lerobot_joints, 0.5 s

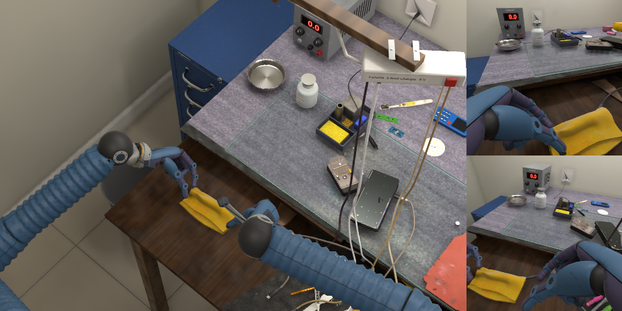R joints 102 16 -91 116 54 -71 127, 589 251 148, -9 57 -82, 98 -9 -17, 20, tips 17 16 144, 15 66 142, 6 35 77, -9 31 71. L joints 9 57 11 116 81 -67 36, 617 452 44, -2 -64 -76, -99 -7 9, 12, tips 17 -20 145, 15 -59 142, 6 -35 78, -8 -31 70. Torso joints 222. Camera -44 -324 1731, 40 37 -84, 65 -76 -2
{"right_j1.pos": 102.2, "right_j2.pos": 15.9, "right_j3.pos": -91.3, "right_j4.pos": 116.1, "right_j5.pos": 54.2, "right_j6.pos": -70.9, "right_j7.pos": 126.6, "right_grip.pos": 17, "right_thumb_x.pos": 16.6, "right_thumb_y.pos": 15.9, "right_thumb_z.pos": 144.5, "right_index_x.pos": 15.4, "right_index_y.pos": 66.2, "right_index_z.pos": 141.8, "right_middle_x.pos": 6.2, "right_middle_y.pos": 35.0, "right_middle_z.pos": 77.2, "right_ring_x.pos": -8.7, "right_ring_y.pos": 31.0, "right_ring_z.pos": 70.7, "left_j1.pos": 8.6, "left_j2.pos": 57.2, "left_j3.pos": 11.5, "left_j4.pos": 115.8, "left_j5.pos": 80.8, "left_j6.pos": -66.7, "left_j7.pos": 35.9, "left_grip.pos": 10, "left_thumb_x.pos": 16.6, "left_thumb_y.pos": -20.0, "left_thumb_z.pos": 144.9, "left_index_x.pos": 14.8, "left_index_y.pos": -59.0, "left_index_z.pos": 142.1, "left_middle_x.pos": 6.5, "left_middle_y.pos": -34.6, "left_middle_z.pos": 78.0, "left_ring_x.pos": -8.1, "left_ring_y.pos": -31.3, "left_ring_z.pos": 69.9, "t1.pos": 222.1}

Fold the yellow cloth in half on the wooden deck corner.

{"right_j1.pos": 102.2, "right_j2.pos": 15.8, "right_j3.pos": -91.3, "right_j4.pos": 116.0, "right_j5.pos": 54.2, "right_j6.pos": -70.8, "right_j7.pos": 126.6, "right_grip.pos": 17, "right_thumb_x.pos": 15.2, "right_thumb_y.pos": 15.9, "right_thumb_z.pos": 143.7, "right_index_x.pos": 15.4, "right_index_y.pos": 66.1, "right_index_z.pos": 141.8, "right_middle_x.pos": 6.9, "right_middle_y.pos": 34.8, "right_middle_z.pos": 78.6, "right_ring_x.pos": -8.8, "right_ring_y.pos": 31.0, "right_ring_z.pos": 70.8, "left_j1.pos": 6.7, "left_j2.pos": 55.1, "left_j3.pos": 11.4, "left_j4.pos": 115.1, "left_j5.pos": 80.1, "left_j6.pos": -64.1, "left_j7.pos": 31.9, "left_grip.pos": 8, "left_thumb_x.pos": 15.4, "left_thumb_y.pos": -23.1, "left_thumb_z.pos": 145.0, "left_index_x.pos": 15.2, "left_index_y.pos": -60.2, "left_index_z.pos": 142.5, "left_middle_x.pos": 6.2, "left_middle_y.pos": -34.9, "left_middle_z.pos": 79.9, "left_ring_x.pos": -8.6, "left_ring_y.pos": -31.4, "left_ring_z.pos": 70.4, "t1.pos": 222.1}
